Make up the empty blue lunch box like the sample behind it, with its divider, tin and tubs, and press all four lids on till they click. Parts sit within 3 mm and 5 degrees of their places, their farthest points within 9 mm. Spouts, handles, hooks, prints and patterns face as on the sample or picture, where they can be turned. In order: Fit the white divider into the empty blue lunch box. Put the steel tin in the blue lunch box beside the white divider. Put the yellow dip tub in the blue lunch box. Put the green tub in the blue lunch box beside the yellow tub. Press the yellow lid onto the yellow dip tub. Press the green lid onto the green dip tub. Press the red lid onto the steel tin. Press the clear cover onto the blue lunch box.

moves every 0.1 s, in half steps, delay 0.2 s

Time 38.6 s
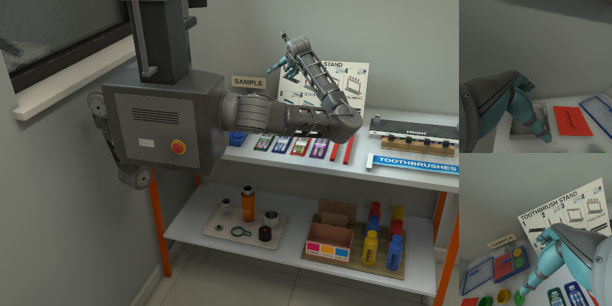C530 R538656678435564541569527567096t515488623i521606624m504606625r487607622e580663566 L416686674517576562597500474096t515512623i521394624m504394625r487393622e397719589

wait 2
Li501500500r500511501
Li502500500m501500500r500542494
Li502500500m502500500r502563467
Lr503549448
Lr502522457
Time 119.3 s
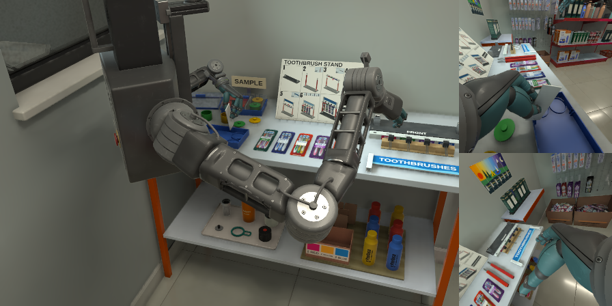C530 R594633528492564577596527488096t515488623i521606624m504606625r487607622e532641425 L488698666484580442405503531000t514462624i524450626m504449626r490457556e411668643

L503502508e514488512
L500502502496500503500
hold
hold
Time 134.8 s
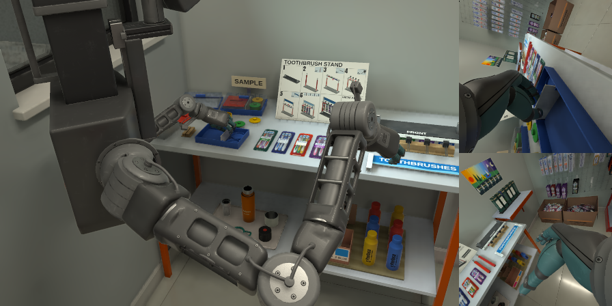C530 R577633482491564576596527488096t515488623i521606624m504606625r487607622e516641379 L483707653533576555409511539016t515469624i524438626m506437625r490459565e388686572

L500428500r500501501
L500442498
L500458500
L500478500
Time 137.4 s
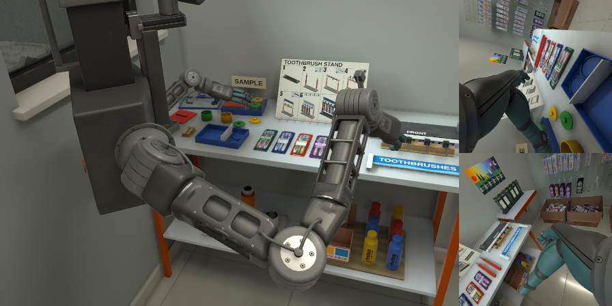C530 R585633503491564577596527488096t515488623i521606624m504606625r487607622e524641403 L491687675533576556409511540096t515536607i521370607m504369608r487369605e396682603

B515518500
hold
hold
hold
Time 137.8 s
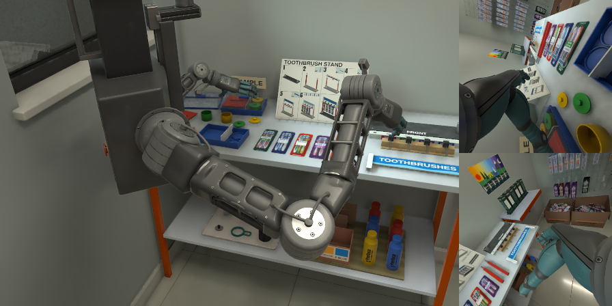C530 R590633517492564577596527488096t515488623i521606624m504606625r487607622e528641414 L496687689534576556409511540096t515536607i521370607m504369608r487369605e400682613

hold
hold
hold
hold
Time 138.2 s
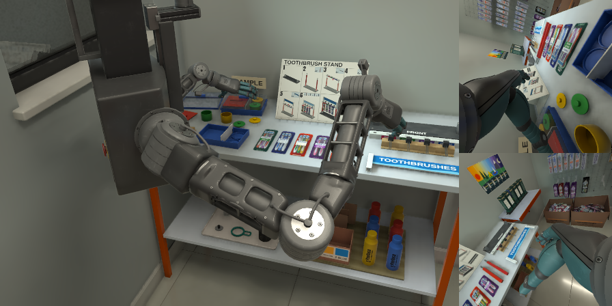C530 R589633516491564576596527488096t515488623i521606624m504606625r487607622e528641413 L495688687533576555409511540096t515536607i521370607m504369608r487369605e400682613

hold
hold
hold
L488502498498494498500t500497503i500505504m500504503r500505504
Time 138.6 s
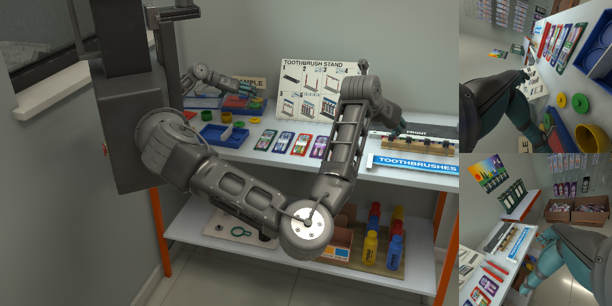C530 R589633516491564577596527488096t515488623i521606624m504606625r487607622e528641413 L495688688533576555409511540096t515536607i521370607m504369608r487369605e400682613

L475504496494486499500t500495505i500507506m500505505r500506505
L458506493491478497500m500505504r500506505
L448506492489472498500t500497503i500503502m500504503
L442508491487468496500t500499500i500502501m500501500
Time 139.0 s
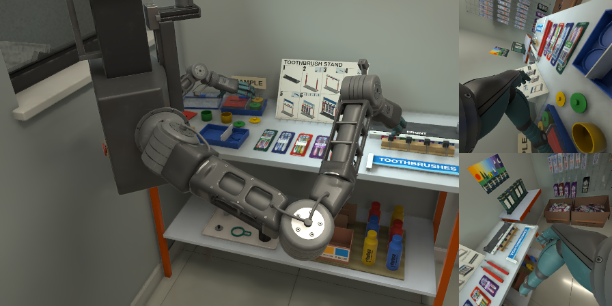C530 R589633516491564577596527488096t515488623i521606624m504606625r487607622e528641413 L492688687530578555407513533096t515533610i521375612m504373612r488374609e398684610

L440508492485466496500t500495502i500504502m500502501
L438508492485466496500t500499500i501500500m501500500
L436508492487466496500t500498501i500501501m500501501
L436508492487466496500t500496503i500503501m500502501e495518446
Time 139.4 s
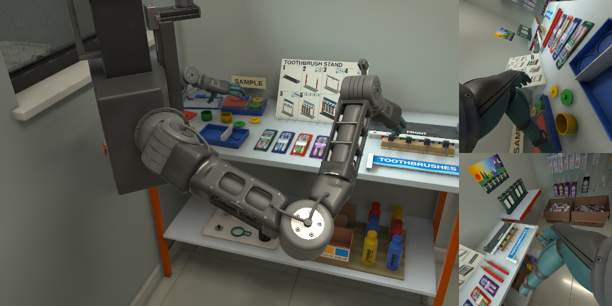C530 R589633516491564577596527488096t515488623i521606624m504606625r487607622e528641413 L479690685520582554402518510096t515529612i521379614m504376613r488376611e393687600

L436508492485464496500t500494504i500505502m500503501
L438508492485464496500t500502499i500497498m500499500
L438508492485466496500m500498500
L436508492487466496500e489506461
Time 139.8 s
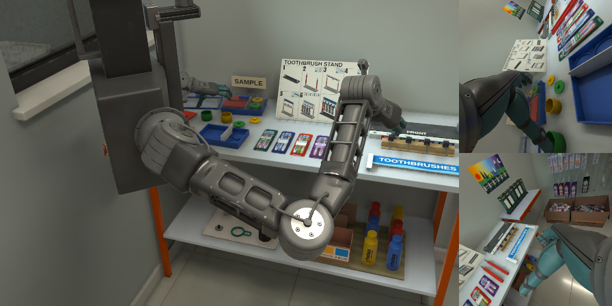C530 R589633516491564576596527488096t515488623i521606624m504606625r487607622e528641413 L466692683510587549404520483096t515524616i521382615m504378614r488376611e392690589

L436508492487466496500e470496468
L436510492485466496500e461490474
L434510495485466496500e454484479
L436508492485466496500e446478483
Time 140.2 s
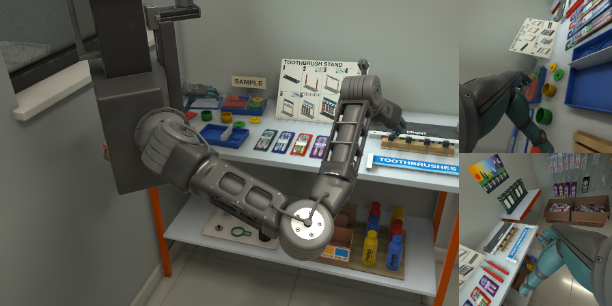C530 R589633516491564576596527488096t515488623i521606624m504606625r487607622e528641413 L454693682503590543410521461096t515529613i521377613m504376614r488376611e389691584

L436508492485464496500e439470486
L436508494487466496500e449474484
L436508494487466496500e459476485
L436510492485466496500e465480484
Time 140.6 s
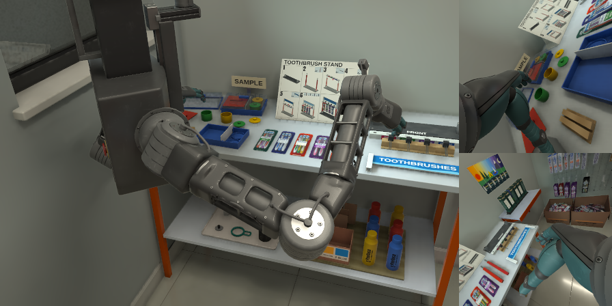C530 R589633516491564577596527488096t515488623i521606624m504606625r487607622e528641413 L440695680496595532423518438096t515529612i521377613m504376614r488376611e379686580

L436508492485466496500e481488481
L434510495485466496500e496500478
L436512494485466496500e505504479
L438518494485466496500e505506481
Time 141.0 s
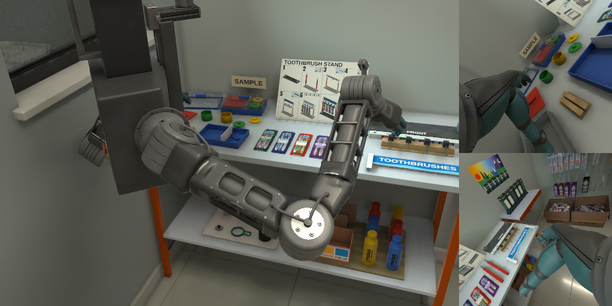C530 R589633516491564577596527488096t515488623i521606624m504606625r487607622e528641413 L427697678492597522441513420096t515529612i521377613m504376614r488376611e372682576

L442520493487468496500
L459526495491478497500
L475528498496488501500
L490520500498494500500
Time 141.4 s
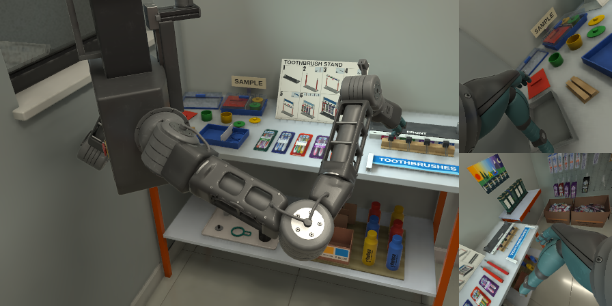C530 R589633516491564577596527488096t515488623i521606624m504606625r487607622e528641413 L414700676492599510463506407096t515529612i521377613m504376614r488376611e373683572

hold
L500502500
hold
L500502500
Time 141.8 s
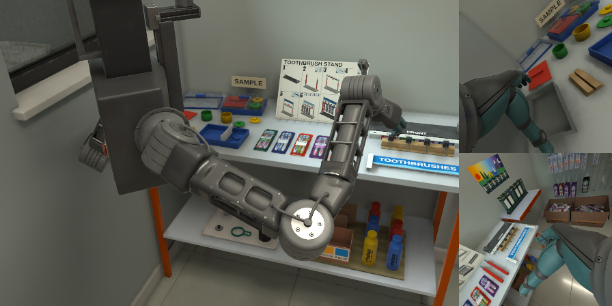C530 R589633516491564577596527488096t515488623i521606624m504606625r487607622e528641413 L410704676492599507469504405096t515529612i521377613m504376614r488376611e374684570

L500512502
L501526504
L502532502
L502528500
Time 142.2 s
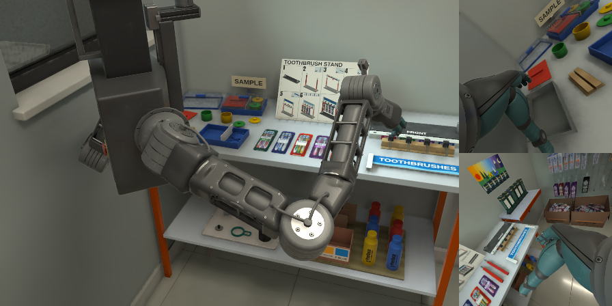C530 R589633516491564577596527488096t515488623i521606624m504606625r487607622e528641413 L410707676491599507468504405096t515529612i521377613m504376614r488376611e374684569

L500516500
hold
L500500500
hold
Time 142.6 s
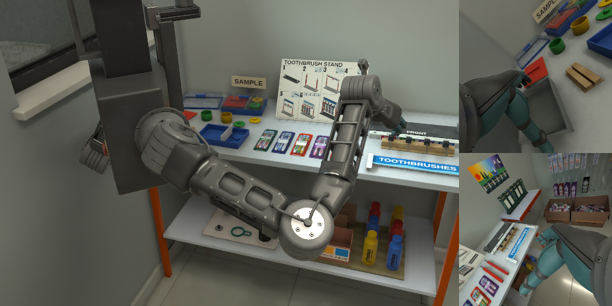C530 R589633516491564577596527488096t515488623i521606624m504606625r487607622e528641413 L411711676491599507468504405096t515529612i521377613m504376614r488376611e375685568

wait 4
L498500498
hold
hold
hold
Lt500497502i500504504m500506504r500505504
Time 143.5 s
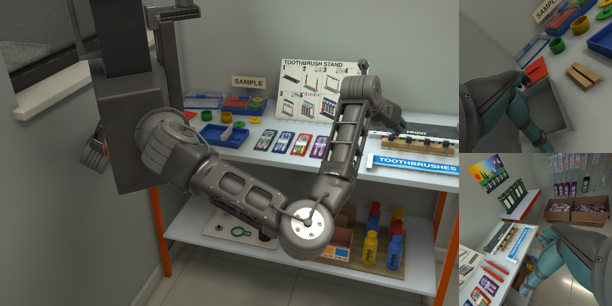C530 R589633516491564577596527488096t515488623i521606624m504606625r487607622e528641413 L410711676491599507468504405096t515529612i521377613m504376614r488376611e375685568

hold
Lt500497502i500506504m500506504r500506504
Lt500498502i500508505m500505504r500506504
Lt500498501i500507504m500505503r500506504
Lt500498502i500506504m500505504r500505503
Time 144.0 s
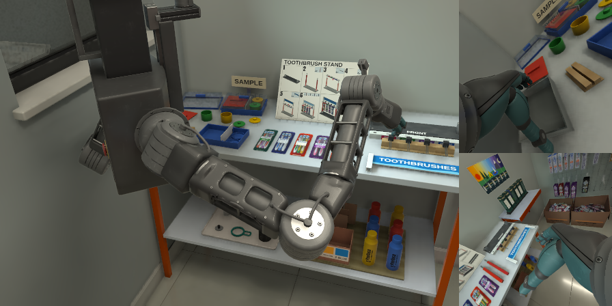C530 R589633516491564577596527488096t515488623i521606624m504606625r487607622e528641413 L410711676492599507468504405096t515526615i521382617m504383619r488382615e375685568

Lt500496502i500506503m500506503r500506503
Lt500496502i500506503m500506503r500506503
Lt500495503i500506503m500506503
Lt500499500i500501500m500501500r500501500
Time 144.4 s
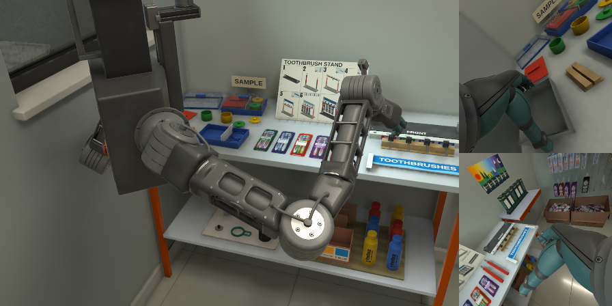C530 R589633516491564577596527488096t515488623i521606624m504606625r487607622e528641413 L410711676492599507468504405096t515523617i521390622m504388623r488388619e375685568

Lt500495502i500502501m500501500r500501500
L500502500t499490503i500504501m500502499
Lt499489504i500507502m500504501
Lt499492503m500506501
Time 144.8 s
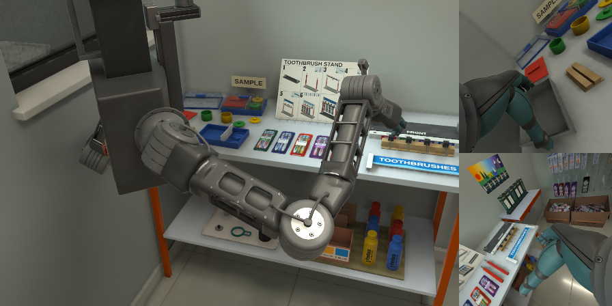C530 R589633516491564577596527488096t515488623i521606624m504606625r487607622e528641413 L410711676491599507468504405096t516520619i521391623m504389623r488390620e375685568

L502492500t499493502r500503501
L502478498
L515464495
L537456490500498500500
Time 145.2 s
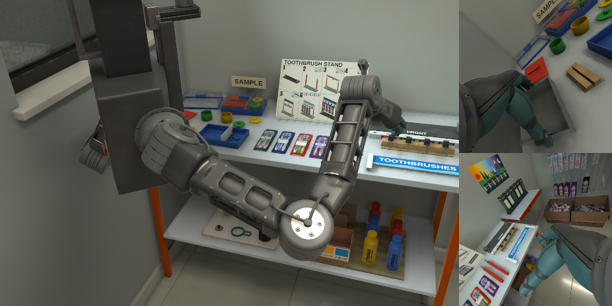C530 R589633516491564576596527488096t515488623i521606624m504606625r487607622e528641413 L411709676491599507468504405096t516519620i521391623m504389623r487390620e375685569

L564458481500496500500t498494501i500509503
L585468474500496500500e495496531
L594480470500496500500e473480547
L596484470498494502500e496492549
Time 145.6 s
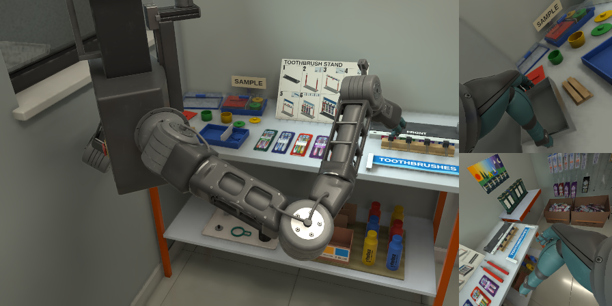C530 R589633516492564576596527488096t515488623i521606624m504606625r487607622e528641413 L423701672491599507471504404096t516519619i521391623m504389623r487391620e376685573

L598482469498494500500e541518540
L602482469t497494501r501502501e561528536
L600482467498496500500e560526541
L594482470500494500500e559520547
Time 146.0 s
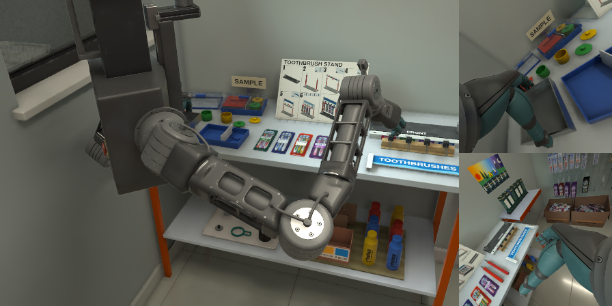C530 R589633516491564577596527488096t515488623i521606624m504606625r487607622e528641413 L440698667491599506474503403096t516519619i521391623m504389623r487391620e377685580

L595484472500494500500e560516545
L591492473498496500500
L573502478
L544518486
